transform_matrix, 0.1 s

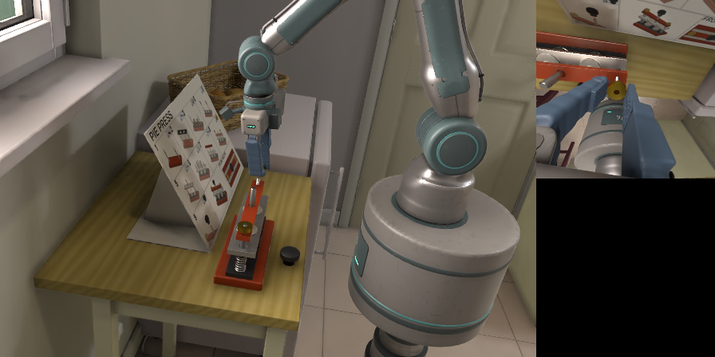R 423 10 172, -14 -8 -99, -15 -98 10, 28. Base. Camera 348 1070 710, 5 -88 -47, -99 -11 11
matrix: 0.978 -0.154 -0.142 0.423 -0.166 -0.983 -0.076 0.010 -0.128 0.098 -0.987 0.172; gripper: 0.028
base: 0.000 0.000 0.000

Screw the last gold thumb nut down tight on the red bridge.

matrix: 0.978 -0.155 -0.141 0.423 -0.167 -0.983 -0.075 0.010 -0.127 0.097 -0.987 0.160; gripper: 0.019
